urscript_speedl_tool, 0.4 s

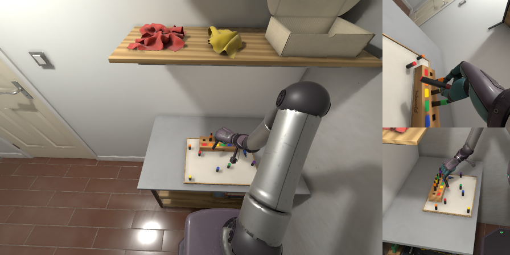R 159 715 527, -4 87 48, -84 -29 45, 4, tips 15 32 124, 16 58 126, 7 44 66, -10 42 59, -22 41 53. Base. Camera 868, 0 76 65, 100 0 0

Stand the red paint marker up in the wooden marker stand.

speedl(in_tool([-0.019, 0.134, 0.024, -0.17, -0.78, -0.82]), a=5)
rq_move(255)
set_thumb([0.000, -0.003, 0.000])
set_index([0.000, 0.003, 0.000])
set_middle([0.000, 0.000, 0.003])
set_ring([0.000, 0.000, 0.000])
set_little([0.001, 0.001, 0.000])
set_base([0.000, 0.000, 0.000])
